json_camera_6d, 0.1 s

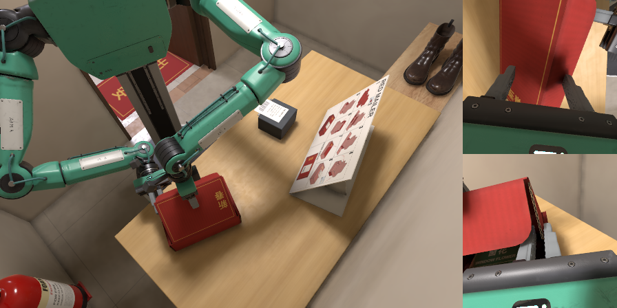R -228 179 945, 38 86 -34, -93 36 -10, 14. L -125 121 899, 11 57 82, -38 -74 56, 75. Base. Camera 994, -8 -50 -86
{"right": {"position": [-0.228, 0.179, 0.945], "rotation": [-0.039, -0.352, -0.935, -0.926, 0.364, -0.098], "gripper": 0.014}, "left": {"position": [-0.125, 0.121, 0.899], "rotation": [-0.918, 0.372, -0.135, -0.380, -0.736, 0.560], "gripper": 0.075}, "base": [0.000, 0.000, 0.000]}

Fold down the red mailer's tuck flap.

{"right": {"position": [-0.230, 0.175, 0.946], "rotation": [-0.039, -0.351, -0.936, -0.926, 0.364, -0.098], "gripper": 0.014}, "left": {"position": [-0.124, 0.123, 0.899], "rotation": [-0.918, 0.373, -0.135, -0.380, -0.731, 0.566], "gripper": 0.074}, "base": [0.000, 0.000, 0.000]}
